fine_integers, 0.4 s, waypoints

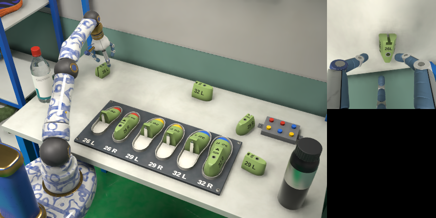R 697 173 90, 21 -7 -98, 67 73 9, 70, tips 0 -43 146, 37 21 146, -37 22 147. Base. Camera -652 -771 1156, 69 32 -65, 42 -91 1
69669,17291,9033,10727,27169,109,6972,0,-4281,14647,3694,2147,14632,-3730,2150,14663,0,0,0

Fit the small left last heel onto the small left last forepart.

69873,18270,8233,10693,27174,225,7010,0,-4306,14650,3719,2170,14637,-3718,2149,14667,-52,-81,-2
